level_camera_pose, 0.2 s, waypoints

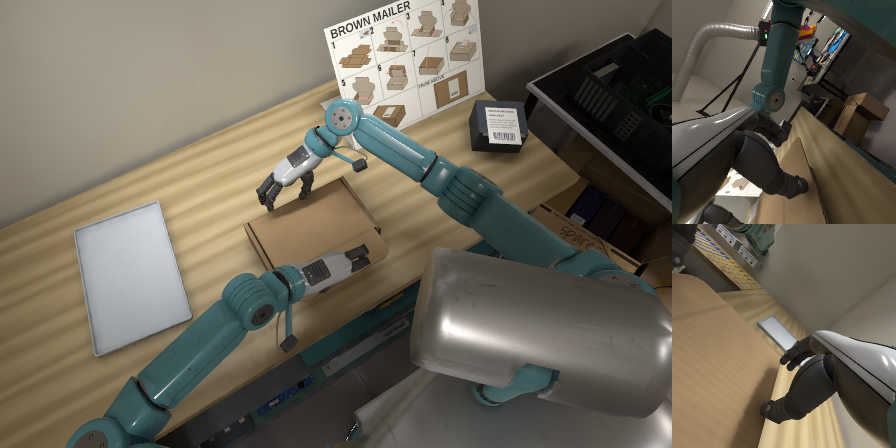R -118 807 518, -22 97 -11, -85 -25 -46, 63, tips 14 9 124, 21 86 126, 4 86 126. L 7 783 342, 29 86 42, -82 45 -36, 62, tips 15 -8 125, 21 -86 125, 5 -85 125. Base. Camera 913, -1 87 49, 100 1 0
R471702380478597489415475454063t500500500i500500500m500500500 L502696336529586542418545464062t500500500i500500500m500500500 B500500500

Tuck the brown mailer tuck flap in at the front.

R471704380477597488415474454064t501499500 L502703335528586542418544465063
